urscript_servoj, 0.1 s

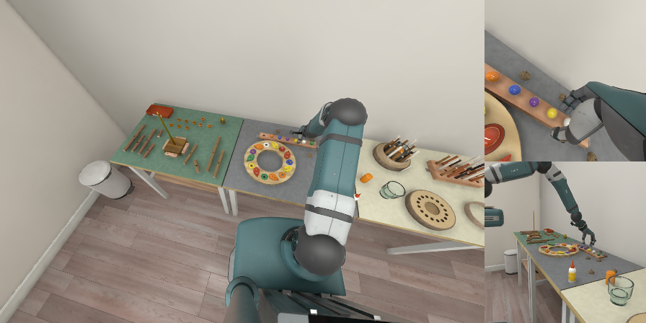R joints 12 60 88 -5 6, 697 -121 70, 2 6 -100, 96 -29 0, 37, tips 15 21 124, 24 73 126, 7 73 125. Torso joints 715. Base. Camera 9 178 873, 53 4 -85, 7 -100 0
servoj([0.2166, 1.0432, 1.5383, -0.0922, 0.0983])
rq_move(157)
set_thumb([0.015, 0.021, 0.124])
set_index([0.024, 0.073, 0.126])
set_middle([0.007, 0.073, 0.125])
set_torso([0.715])
set_base([0.000, 0.000, 0.0000])

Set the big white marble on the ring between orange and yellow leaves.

servoj([0.2614, 1.0958, 1.4210, -0.0246, 0.0205])
rq_move(154)
set_thumb([0.015, 0.020, 0.124])
set_base([0.000, 0.000, 0.0001])
